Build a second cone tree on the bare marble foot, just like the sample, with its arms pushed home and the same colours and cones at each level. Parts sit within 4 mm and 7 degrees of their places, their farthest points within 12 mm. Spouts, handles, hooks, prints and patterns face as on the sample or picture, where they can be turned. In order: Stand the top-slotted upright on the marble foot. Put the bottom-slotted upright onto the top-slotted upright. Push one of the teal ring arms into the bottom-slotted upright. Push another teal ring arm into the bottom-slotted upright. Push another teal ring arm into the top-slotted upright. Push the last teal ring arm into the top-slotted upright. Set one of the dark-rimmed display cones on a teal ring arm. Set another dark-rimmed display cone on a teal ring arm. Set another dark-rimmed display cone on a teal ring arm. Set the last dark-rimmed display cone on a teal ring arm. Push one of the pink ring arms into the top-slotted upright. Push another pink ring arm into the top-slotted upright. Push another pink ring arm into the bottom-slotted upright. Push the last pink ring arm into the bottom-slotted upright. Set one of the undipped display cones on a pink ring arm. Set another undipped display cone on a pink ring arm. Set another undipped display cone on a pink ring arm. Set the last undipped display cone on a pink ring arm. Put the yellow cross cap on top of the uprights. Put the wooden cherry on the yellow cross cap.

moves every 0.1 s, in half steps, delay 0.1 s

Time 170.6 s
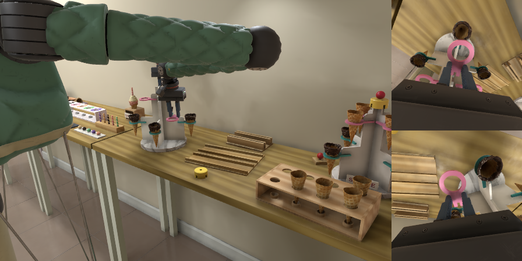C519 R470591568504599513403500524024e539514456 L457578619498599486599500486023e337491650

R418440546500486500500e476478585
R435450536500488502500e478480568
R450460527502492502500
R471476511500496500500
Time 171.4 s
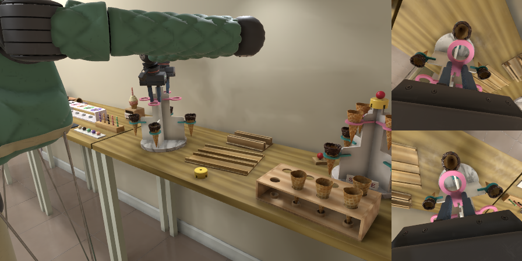C519 R451578579502599514401500513024e533507477 L457578619498599486599500486023e338491650

hold
hold
hold
hold
hold
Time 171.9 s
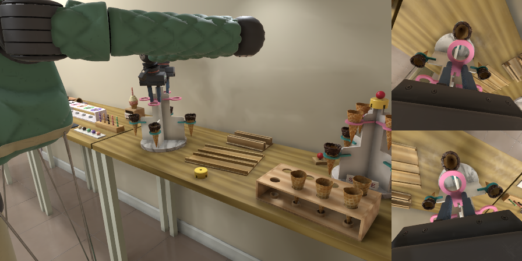C519 R451578579502599514401500513024e532507477 L457578619498599486599500486023e337491650

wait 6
R500498498 L499498494
R500502500 L497500490
R500504504 L497502488
R501502506 L497502486
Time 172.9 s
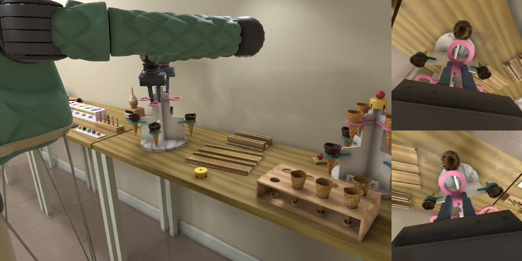C519 R451579579502599514401500513024e532507477 L457579618498599486599500486023e338491650

R501498508 L497500486
R501498508 L497498486
R501498510502502500500 L498496484
R501498510 L498496484
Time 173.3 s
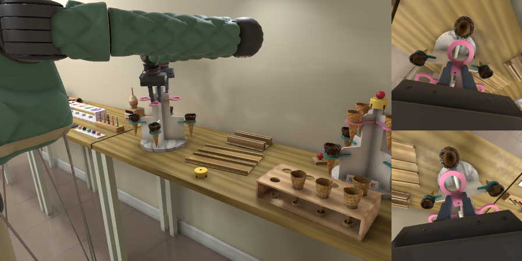C519 R452579582502599514401500513024e532507479 L456579616498599486599500486023e338491650

R501496508 L498496484498500502500
R501496510 L498498480
R503496510 L498498478
R503496510 L498498480
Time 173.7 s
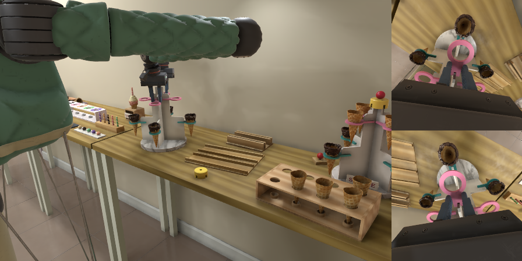C519 R452579584502599514401500514024e531507480 L456579614498599487599501487023e338491650

R501500508 L496500482
R501500508 L496502482
R501500508 L498502482
R501500510502502500500 L498500480498502500500
